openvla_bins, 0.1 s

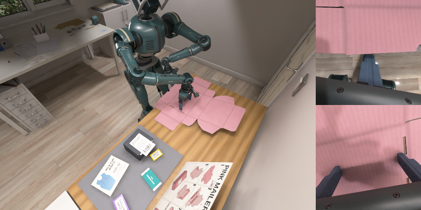R 192 -12 1041, 8 69 72, -61 60 -51, 109. L 124 -153 1214, 32 86 39, -79 47 -38, 0. Base. Camera 1621, -1 -65 -76

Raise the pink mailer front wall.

128 128 128 128 128 128 255 128 128 128 128 128 128 0 128 128 128
